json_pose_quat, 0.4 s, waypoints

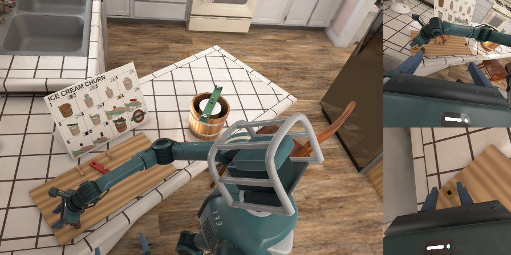R 641 60 68, 56 25 -79, 40 -91 0, 46. L 357 166 298, 44 -77 -45, -84 -53 9, 110. Base. Camera 227 438 1150, 3 -66 -75, -97 -21 15
{"right": {"position": [0.641, 0.060, 0.068], "rotation": [0.067, -0.925, -0.195, -0.319], "gripper": 0.046}, "left": {"position": [0.357, 0.166, 0.298], "rotation": [0.286, 0.759, -0.389, 0.437], "gripper": 0.110}, "base": [0.000, 0.000, 0.000]}

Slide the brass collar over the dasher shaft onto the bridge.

{"right": {"position": [0.641, 0.060, 0.027], "rotation": [0.067, -0.924, -0.197, -0.320]}}
